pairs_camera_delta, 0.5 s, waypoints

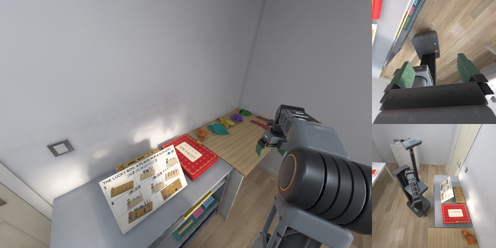R 384 126 564, 0 85 53, 100 0 -1, 94. Base. Camera 808, 0 -85 -53

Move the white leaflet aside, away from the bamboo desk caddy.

position x=+0 y=+0 z=+0 | base forward=+54 left=+8 turn_left=+16.7
